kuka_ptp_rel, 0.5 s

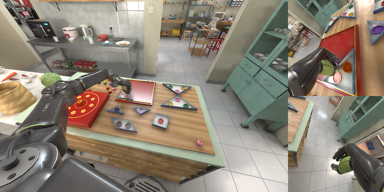R joints 98 119 -88 137 -106 69 -145, 289 -445 185, 0 0 -100, 97 -25 0, 15, tips 15 32 125, 21 62 125, 4 62 125, -12 62 122, -27 64 109. L joints 72 53 -81 57 114 -53 -56, 594 380 42, 4 1 -100, -69 72 -2, 0, tips 17 -40 124, 25 -54 125, 5 -51 125, -12 -46 120, -28 -50 109. Torso joints 413. Base. Head 22 43. Camera 97 31 567, 67 28 -69, 38 -92 0

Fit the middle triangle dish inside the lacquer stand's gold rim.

R: PTP_REL {A1 -0.01, A2 -0.10, A3 -0.01, A4 -0.03, A5 -0.03, A6 0.03, A7 0.06}
R: GRIP(14.7)
L: PTP_REL {A1 -0.08, A2 -0.14, A3 0.09, A4 -0.36, A5 0.09, A6 -0.10, A7 -0.26}
L: SET_thumb({thumb_x -1.1, thumb_y 0.4, thumb_z 0.5})
L: SET_index({index_x 0.9, index_y -0.1, index_z -0.8})
L: SET_middle({middle_x -0.1, middle_y -1.4, middle_z 1.3})
